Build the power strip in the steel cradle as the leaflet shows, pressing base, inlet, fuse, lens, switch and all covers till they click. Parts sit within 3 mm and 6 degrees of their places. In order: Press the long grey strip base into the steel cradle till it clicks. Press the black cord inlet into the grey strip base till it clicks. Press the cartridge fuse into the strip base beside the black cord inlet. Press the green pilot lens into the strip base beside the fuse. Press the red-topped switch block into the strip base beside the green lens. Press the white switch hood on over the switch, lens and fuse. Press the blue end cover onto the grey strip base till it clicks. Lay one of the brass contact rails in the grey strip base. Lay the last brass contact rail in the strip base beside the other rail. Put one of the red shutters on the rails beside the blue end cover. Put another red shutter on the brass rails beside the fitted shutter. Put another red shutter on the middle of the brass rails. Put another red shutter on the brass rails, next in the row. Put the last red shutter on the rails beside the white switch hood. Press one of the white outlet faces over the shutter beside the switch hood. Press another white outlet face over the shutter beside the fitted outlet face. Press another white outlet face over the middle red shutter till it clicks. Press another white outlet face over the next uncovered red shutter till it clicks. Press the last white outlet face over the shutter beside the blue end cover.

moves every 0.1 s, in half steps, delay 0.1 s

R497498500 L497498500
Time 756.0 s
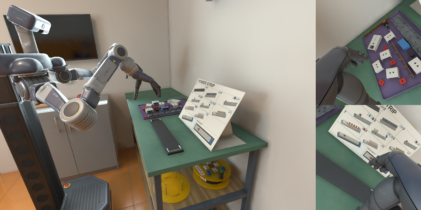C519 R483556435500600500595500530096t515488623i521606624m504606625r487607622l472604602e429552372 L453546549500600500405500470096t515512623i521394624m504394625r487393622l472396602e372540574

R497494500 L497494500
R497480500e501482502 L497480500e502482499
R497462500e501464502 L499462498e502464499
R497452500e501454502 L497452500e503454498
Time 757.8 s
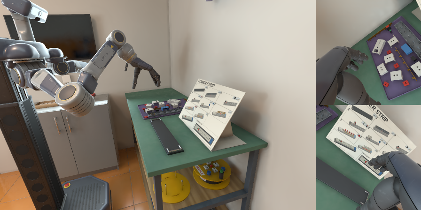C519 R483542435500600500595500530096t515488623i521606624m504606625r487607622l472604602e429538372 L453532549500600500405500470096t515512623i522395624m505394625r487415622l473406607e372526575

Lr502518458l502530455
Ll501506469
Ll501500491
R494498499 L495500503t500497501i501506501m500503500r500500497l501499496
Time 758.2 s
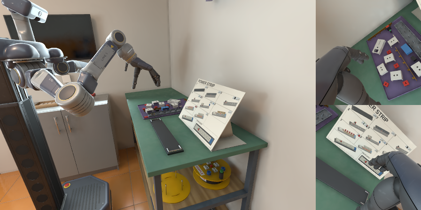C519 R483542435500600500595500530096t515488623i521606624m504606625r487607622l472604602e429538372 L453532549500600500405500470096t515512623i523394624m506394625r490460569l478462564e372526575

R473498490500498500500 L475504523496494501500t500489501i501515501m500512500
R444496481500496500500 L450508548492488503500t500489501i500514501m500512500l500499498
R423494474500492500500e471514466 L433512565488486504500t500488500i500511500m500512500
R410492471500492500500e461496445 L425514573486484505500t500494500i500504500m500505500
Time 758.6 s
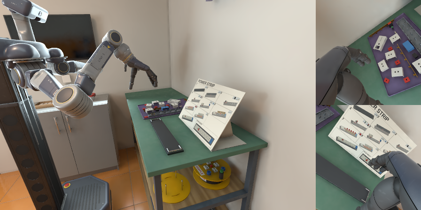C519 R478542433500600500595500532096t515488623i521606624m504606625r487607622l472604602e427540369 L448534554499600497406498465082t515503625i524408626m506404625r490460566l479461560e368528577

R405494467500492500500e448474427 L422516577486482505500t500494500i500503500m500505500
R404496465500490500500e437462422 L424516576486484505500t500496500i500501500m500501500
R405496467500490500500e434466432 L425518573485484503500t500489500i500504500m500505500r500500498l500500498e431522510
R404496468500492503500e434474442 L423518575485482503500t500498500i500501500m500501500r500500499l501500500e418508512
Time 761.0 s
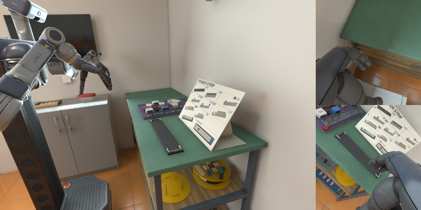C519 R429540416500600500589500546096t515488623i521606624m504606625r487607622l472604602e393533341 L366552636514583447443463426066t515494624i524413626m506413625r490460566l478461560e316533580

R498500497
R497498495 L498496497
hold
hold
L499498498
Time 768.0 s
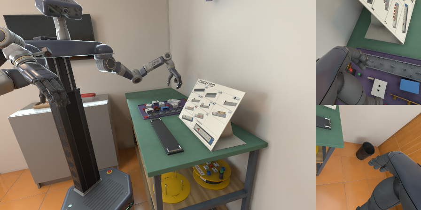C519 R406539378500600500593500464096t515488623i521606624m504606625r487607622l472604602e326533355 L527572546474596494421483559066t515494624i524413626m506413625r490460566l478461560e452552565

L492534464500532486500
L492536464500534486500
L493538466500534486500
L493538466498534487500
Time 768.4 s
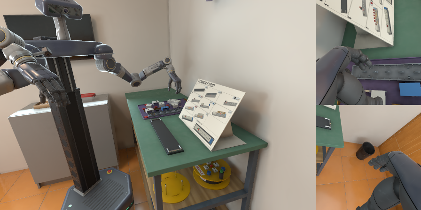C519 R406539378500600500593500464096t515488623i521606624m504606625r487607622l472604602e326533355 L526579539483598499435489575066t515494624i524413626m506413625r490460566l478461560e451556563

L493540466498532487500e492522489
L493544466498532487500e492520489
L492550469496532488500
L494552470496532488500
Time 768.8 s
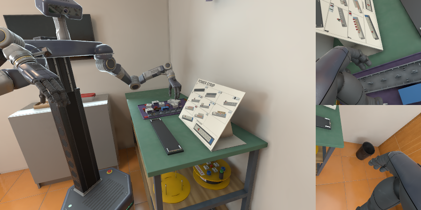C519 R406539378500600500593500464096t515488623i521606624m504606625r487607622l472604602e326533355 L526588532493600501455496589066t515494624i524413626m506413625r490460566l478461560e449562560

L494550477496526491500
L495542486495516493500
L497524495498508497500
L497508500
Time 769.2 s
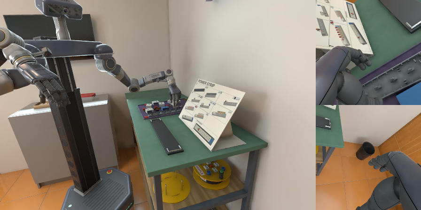C519 R406539378500600500593500464096t515488623i521606624m504606625r487607622l472604602e326533355 L525600526500600499473501596066t515494624i524413626m506413625r490460566l478461560e448567556

hold
hold
L498520501
L497542502
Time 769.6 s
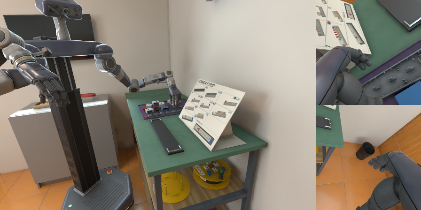C519 R406539378500600500593500464096t515488623i521606624m504606625r487607622l472604602e326533355 L525601527500600499474501597066t515494624i524413626m506413625r490460566l478461560e448567556

L497548500
L498542501
L498532501502500499500
L497522500e496504501
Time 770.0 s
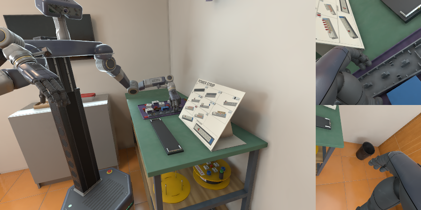C519 R406539378500600500593500464096t515488623i521606624m504606625r487607622l472604602e326533355 L525611527500600499474501596066t515494624i524413626m506413625r490460566l478461560e446569554

L497510500
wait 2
L498502501
hold
L498502501
hold
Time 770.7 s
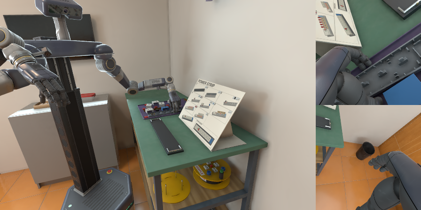C519 R406539378500600500593500464096t515488623i521606624m504606625r487607622l472604602e326533355 L525613527500600499474501597066t515494624i524413626m506413625r490460566l478461560e446570554

hold
L500498500t500495500i500504500m500505500
L502496499
L502496499t500495500i500504500m500505500
Lt500495500i500504500m500505500
Li500505500m500505500
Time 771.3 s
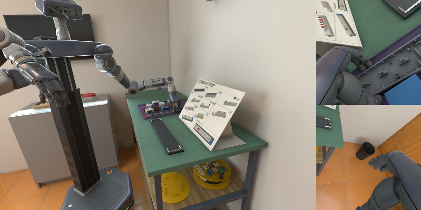C519 R406539378500600500593500464096t515488623i521606624m504606625r487607622l472604602e326533355 L525613526500600499474501597057t515489624i524416626m506417625r490460566l478461560e446570554

Lt500501500i500505500m500505500
Li500505500m500499500
Lt500489499m500504499r500500499l500500499
Lt501476497i499507499m500508498r500500497l501500497
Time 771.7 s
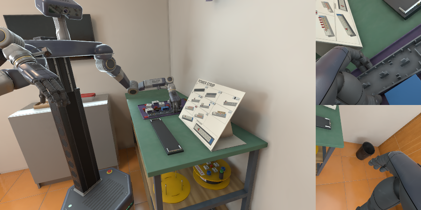C519 R406539378500600500593500464096t515488623i521606624m504606625r487607622l472604602e326533355 L525613526500600499474501597054t515490624i524421626m506420625r490460566l478461560e446570554

L497496500t502468494i499512498m500514497
L496484501t502471494r500500497l501499497
L495470503t502470493i499516497m500516496r500500497l501500497
L495450503499502498500
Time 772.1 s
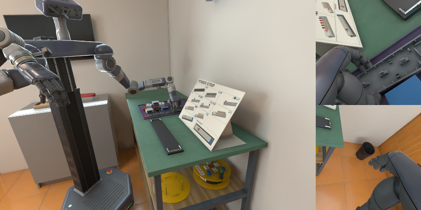C519 R406539378500600500593500464096t515488623i521606624m504606625r487607622l472604602e326533355 L525612526500600499474501597050t515486624i524421626m506420625r490460563l479461557e446570554

L492436503499504498500r500500497l500500498
L482434506500510500500
L475442506501514502500r500499497l500500498
L481464504500510500500
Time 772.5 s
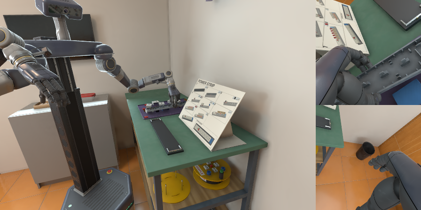C519 R406539378500600500593500464096t515488623i521606624m504606625r487607622l472604602e326533355 L522598527501600499479501598050t515486624i524421625m507421625r490460559l479460554e447566557

Lr500499498l500499498e499492508
L497498500
hold
L496494501500502503500t503470493r499499499l500499499
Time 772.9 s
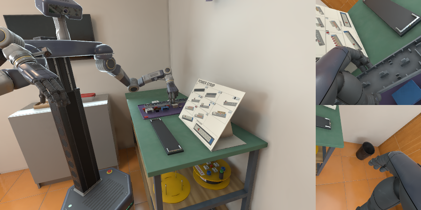C519 R406539378500600500593500464096t515488623i521606624m504606625r487607622l472604602e326533355 L521595528501600499482501598050t515486624i524421625m507421625r490459557l478459552e446565559

L485466503500508503500
L471438504500516500500
L449434504500526500500r500498499
L431448503500532500500e481482526
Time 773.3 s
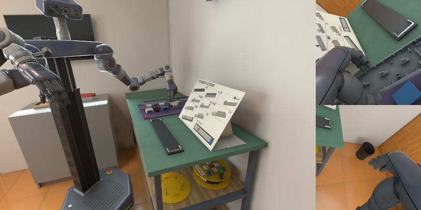C519 R406539378500600500593500464096t515488623i521606624m504606625r487607622l472604602e326533355 L518589528500600499488501599050t516486624i524421625m507421625r490458556l478459551e447563560

L425466495500536500500e471476535
L424478486500538503500e469472536
L427488476500538503500e474472533
L431492465501538502500e481470528
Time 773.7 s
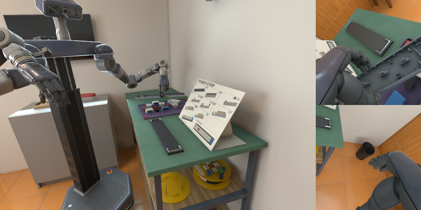C519 R406539378500600500593500464096t515488623i521606624m504606625r487607622l472604602e326533355 L503580527500600499514501599050t516486624i524421625m507421625r490457556l478458551e442558567

L439496452500538503500e493466525
L447498442500536503500e507464517
L458500434498536501500e525470507
L469500429498538501500e542466500
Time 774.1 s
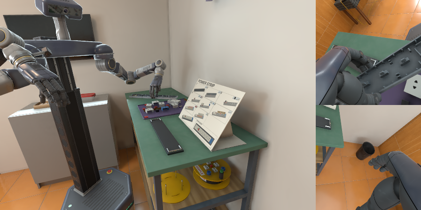C519 R406539378500600500593500464096t515488623i521606624m504606625r487607622l472604602e326533355 L489579518499600500541500591050t516486624i524421625m507421625r490457556l478459551e440551572

L478502427501538502500e557472487
L484504426501536502500e564474476
L493506424498536501500e571470469
L498506425498536501500e576476455
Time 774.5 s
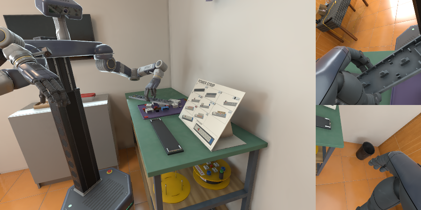C519 R406539378500600500593500464096t515488623i521606624m504606625r487607622l472604602e326533355 L484580502498600501565500576050t516486624i524421625m507421625r490457556l478459551e452545569

L504508423500536500500e576490441
L508512425500536500500e573494431
L511518426500536500500
L515524428499536498500
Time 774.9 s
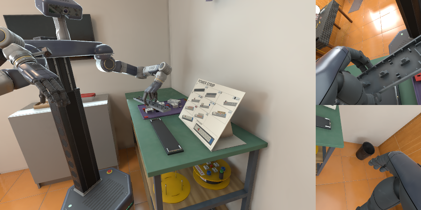C519 R406539378500600500593500464096t515488623i521606624m504606625r487607622l472604602e326533355 L485582485498600502583501555050t516486624i524421625m507421625r490457556l478459551e468541557

L515536435499534498500
L515544445500530500500
L509546464500520500500
L504542482499512498500e509508471
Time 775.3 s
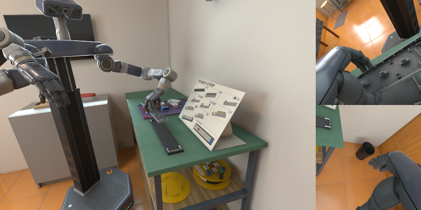C519 R406540378500600500593500464096t515488623i521606624m504606625r487607622l472604602e326533355 L489590470498600502595501532050t516486624i524421625m507421625r490457556l478459551e479542540

L500524497
L498506501
hold
hold
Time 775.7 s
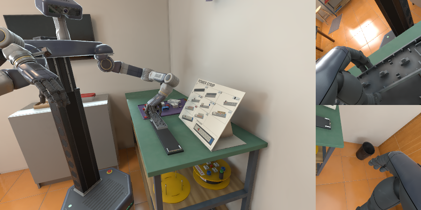C519 R406539378500600500593500464096t515488623i521606624m504606625r487607622l472604602e325533355 L490596468499600502596501527050t516486624i524421625m507421625r490457556l478459551e480544536

L507480483500500497500
L518468463500500493500
L527482441502500489500
L535504428501500487500e527482427
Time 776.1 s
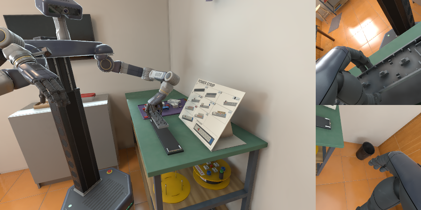C519 R406539378500600500593500464096t515488623i521606624m504606625r487607622l472604602e326533355 L492593464501600502596498527050t516486624i524421625m507421625r490457556l478459551e482542533

L536520423501500487500e522486421
L535528426500500486500e514492424
L528534439499502488500
L522536455499502491500
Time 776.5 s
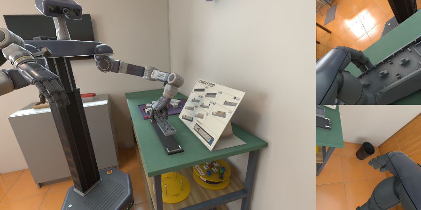C519 R406540378500600500593500464096t515488623i521606624m504606625r487607622l472604602e326533355 L500597448510599503596489527050t516486624i524421625m507421625r490457556l478459551e486539517

L513536474500500493500
L507532485
L502520496
hold
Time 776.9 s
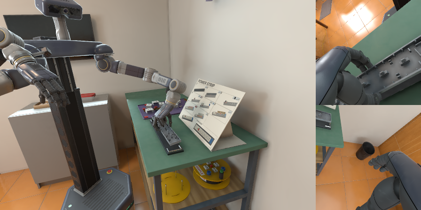C519 R406540378500600500593500464096t515488623i521606624m504606625r487607622l472604602e325533355 L504604440515599503595485526050t516486624i524421625m507421625r490457556l478459551e486541508

hold
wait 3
L500498503
hold
hold
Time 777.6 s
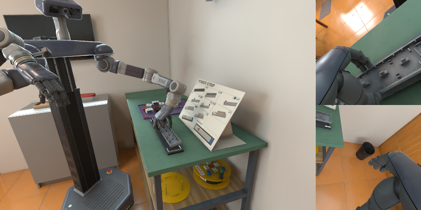C519 R406540378500600500593500464096t515488623i521606624m504606625r487607622l472604602e325533355 L504605440515599503595485526050t516486624i524421625m507421625r490457556l478459551e486542508

hold
L500506503
L500512503
L497512502
L497508502
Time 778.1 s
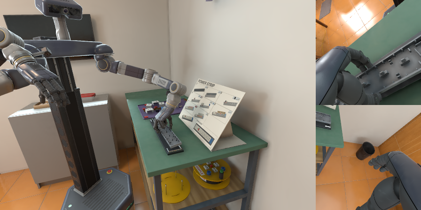C519 R406540378500600500593500464096t515488623i521606624m504606625r487607622l472604602e325533355 L504607440515599503595485526050t516486624i524421625m507421625r490457556l478459551e486542507

L498504504
L497500507
L497500507
L499502506502500499500
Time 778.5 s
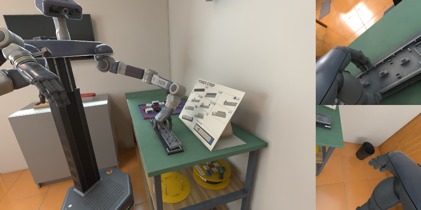C519 R406540378500600500593500464096t515488623i521606624m504606625r487607622l472604602e325533355 L504608441515599503595485526050t516486624i524421625m507421625r490457556l478459551e485543508

L500506503506500501500
L498508501507500503500
L498506501506500501500
hold
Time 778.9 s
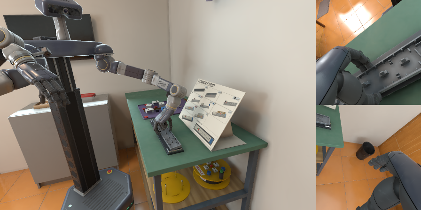C519 R406540378500600500593500464096t515488623i521606624m504606625r487607622l472604602e325533355 L504610441514599507595484526050t516486624i524421625m507421625r490457556l478459551e485543505

L496498501
L494496499
L492498499498500501500
L493498500496500505500
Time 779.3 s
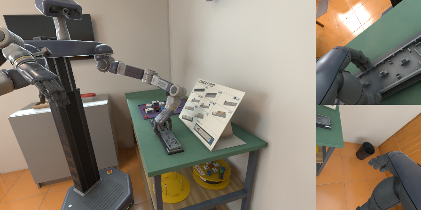C519 R406540378500600500593500464096t515488623i521606624m504606625r487607622l472604602e325533355 L503610441515599507595484526050t516486624i524421625m507421625r490457556l478459551e485543505

L498500501495500511500
L502502503496500515500
L504502502496500518500
L504504502496500515500
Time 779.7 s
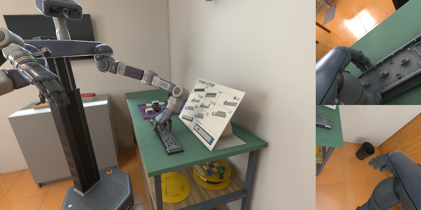C519 R406539378500600500593500464096t515488623i521606624m504606625r487607622l472604602e326533355 L503610441505600504596494526050t516487625i524422625m507422625r490457556l478459551e485544504

L504502502499500508500
hold
L500498503499500498500
hold
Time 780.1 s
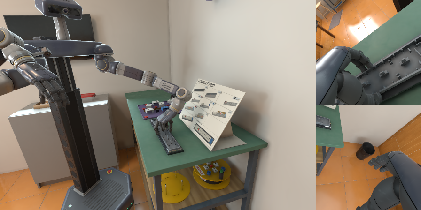C519 R406540378500600500593500464096t515488623i521606624m504606625r487607622l472604602e325533355 L503611441499600503597500526050t516486625i524421625m507421625r490457556l478459551e484545500

hold
L501498502
hold
hold
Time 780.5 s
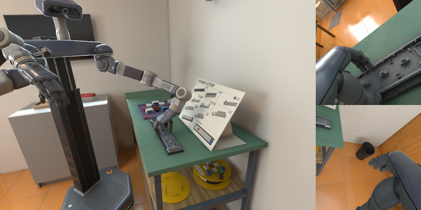C519 R406540378500600500593500464096t515488623i521606624m504606625r487607622l472604602e325533355 L503611441500600502597500526050t516486625i524421625m507421625r490457556l478459551e484545500

L500504503t502465490i498517497m499518495
L500508503502500499500t503459487i498520496m499521494
L500514503t503458487i498521496
L500520503e499500491
L500522503
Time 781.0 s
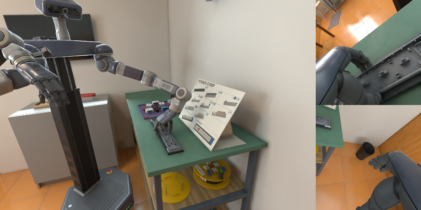C519 R406539378500600500593500464096t515488623i521606624m504606625r487607622l472604602e326533355 L503611441500600502597500526049t516486624i524421625m506421625r490457556l478459551e484544500

L501526502
hold
hold
hold
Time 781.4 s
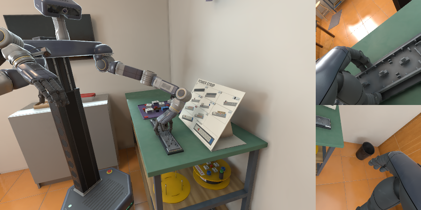C519 R406539378500600500593500464096t515488623i521606624m504606625r487607622l472604602e326533355 L503612441500600502597500526049t516486624i524421625m507422625r490457556l478459551e484544499

L501522504
L501514504
L501504504
L502496503
L501492502
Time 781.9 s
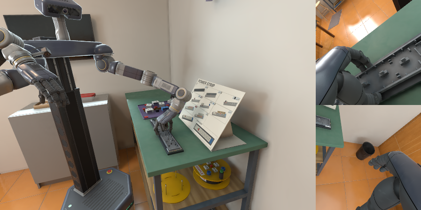C519 R406540378500600500593500464096t515488623i521606624m504606625r487607622l472604602e326533355 L503611441500600503597500526049t516486624i524421625m507421625r490457556l478459551e484544500

L500492503499500498500
L500492503
hold
hold
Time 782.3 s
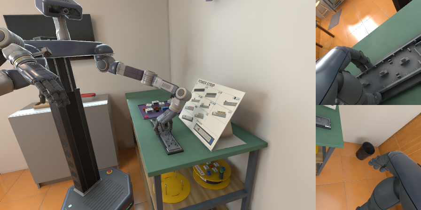C519 R406539378500600500593500464096t515488623i521606624m504606625r487607622l472604602e326533355 L503611441500600502597499526050t516486624i524421625m507421625r490457556l478459551e484544501

Lt501478496i499511498m500511497
Lt501500500i500500501m500501500
Lt500501500i500498500m500499500
Lt500503500i500498500m500498500
Lt500503500i500497500m500497500
Lt500508500i500493500m500493500r500501502l500501501
